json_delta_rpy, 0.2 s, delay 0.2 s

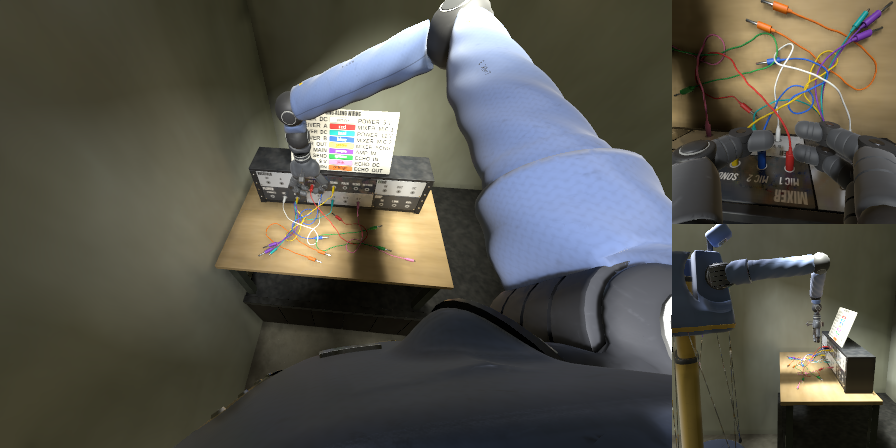R 796 -132 182, 0 -8 -100, 44 90 -7, 22, tips 0 -23 158, 15 22 160, -15 22 160. Head -19 53. Camera 129 -9 857, 57 -20 -80, -32 -95 1

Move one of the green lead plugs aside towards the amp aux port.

{"arm": {"position": {"x": -29.2, "y": -46.3, "z": -5.8}, "rotation": {"roll": -0.2, "pitch": -0.1, "yaw": -14.1}}}
